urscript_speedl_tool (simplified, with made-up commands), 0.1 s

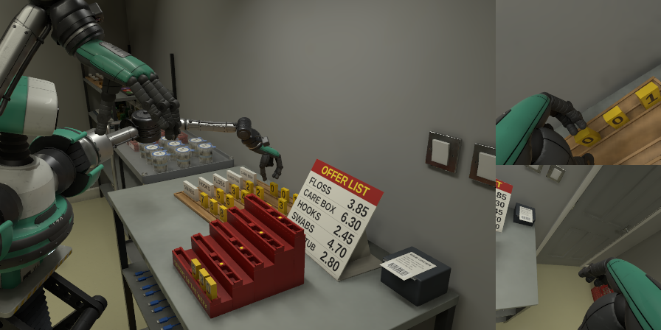R -174 161 621, 0 100 0, 99 0 -11, 96, tips 15 -12 123, 21 106 124, 4 106 125, -13 107 122, -28 104 102. L 75 559 1428, -1 100 0, -83 -1 -55, 33, tips 15 -23 125, 24 -71 126, 6 -70 125, -10 -40 66, -22 -40 59. Base. Camera 660, 0 34 94, 100 1 0

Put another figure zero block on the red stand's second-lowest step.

right: speedl(in_tool([0.000, 0.000, 0.000, 0.00, 0.00, 0.00]), a=5)
right: rq_move(0)
right: set_thumb([0.000, 0.000, 0.000])
right: set_index([0.000, 0.000, 0.000])
right: set_middle([0.000, 0.000, 0.000])
right: set_ring([0.000, 0.000, 0.000])
right: set_little([0.000, 0.000, 0.000])
left: speedl(in_tool([-0.034, -0.064, 0.045, 0.00, 0.00, 0.00]), a=5)
left: rq_move(168)
left: set_thumb([0.000, 0.000, 0.000])
left: set_index([0.000, 0.000, 0.000])
left: set_middle([0.000, 0.000, 0.000])
left: set_ring([0.000, 0.000, 0.000])
left: set_little([0.000, 0.000, 0.000])
set_base([0.000, 0.000, 0.00])
